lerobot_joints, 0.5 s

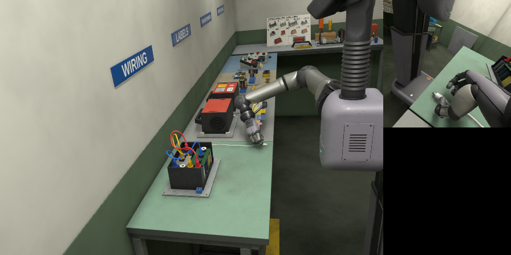R joints 113 82 47 90 -47 -91 -83, 320 -337 868, -43 0 -90, -2 100 1, 13, tips 14 21 91, 14 58 91, 5 36 62, -9 34 55. Torso joints 745. Base. Camera 236 927 1523, 27 -87 -40, -96 -24 -12
{"j1.pos": 112.8, "j2.pos": 81.8, "j3.pos": 46.7, "j4.pos": 89.8, "j5.pos": -47.0, "j6.pos": -91.0, "j7.pos": -83.2, "grip.pos": 16, "thumb_x.pos": 14.2, "thumb_y.pos": 21.5, "thumb_z.pos": 90.7, "index_x.pos": 14.4, "index_y.pos": 57.5, "index_z.pos": 91.4, "middle_x.pos": 5.0, "middle_y.pos": 36.4, "middle_z.pos": 62.1, "ring_x.pos": -8.6, "ring_y.pos": 33.9, "ring_z.pos": 55.5, "t1.pos": 745.2, "forward.pos": 0.0, "left.pos": 0.0, "turn_left.pos": 0.0}

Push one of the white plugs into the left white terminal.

{"j1.pos": 111.9, "j2.pos": 81.2, "j3.pos": 46.1, "j4.pos": 89.3, "j5.pos": -46.7, "j6.pos": -89.9, "j7.pos": -83.5, "grip.pos": 16, "thumb_x.pos": 13.7, "thumb_y.pos": 21.1, "thumb_z.pos": 90.9, "index_x.pos": 14.4, "index_y.pos": 57.4, "index_z.pos": 91.4, "middle_x.pos": 5.6, "middle_y.pos": 36.4, "middle_z.pos": 62.4, "ring_x.pos": -8.6, "ring_y.pos": 34.0, "ring_z.pos": 54.7, "t1.pos": 745.2, "forward.pos": 0.0, "left.pos": 0.0, "turn_left.pos": 0.0}
